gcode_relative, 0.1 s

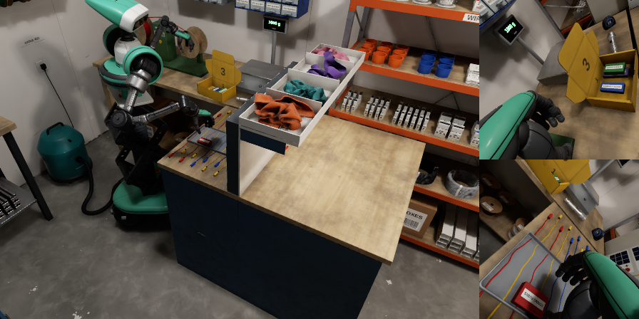R 211 -476 959, 9 -15 -98, 87 50 0, 55, tips 15 11 124, 21 81 125, 4 82 125, -13 82 122, -28 84 110. L 437 216 1100, 7 -2 -100, -91 41 -7, 35, tips 15 -22 124, 21 -71 126, 4 -72 125, -12 -72 121, -27 -74 109. Base. Camera -411 -1876 1982, 40 66 -63, 86 -51 1

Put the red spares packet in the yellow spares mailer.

T1 G91 G1 X0.0 Y-0.2 Z-3.6 A0.0 B0.0 C0.0 S55.8
T2 G91 G1 X0.0 Y0.0 Z0.0 A0.0 B0.0 C0.0 S34.8
